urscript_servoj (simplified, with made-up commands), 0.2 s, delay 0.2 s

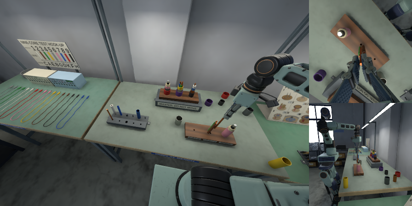R joints 92 61 104 116 -58 89 -33, 380 -178 1106, 0 0 -100, -86 50 0, 8. Torso joints 419. Base. Head 10 48. Camera -2 149 1554, 66 12 -74, 17 -98 0
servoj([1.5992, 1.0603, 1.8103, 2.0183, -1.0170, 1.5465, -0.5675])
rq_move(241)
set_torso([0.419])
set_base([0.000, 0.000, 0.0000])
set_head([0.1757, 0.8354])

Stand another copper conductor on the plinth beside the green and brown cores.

servoj([1.5871, 1.1064, 1.7082, 2.0913, -1.1061, 1.4528, -0.5326])
rq_move(255)
set_head([0.1783, 0.8343])
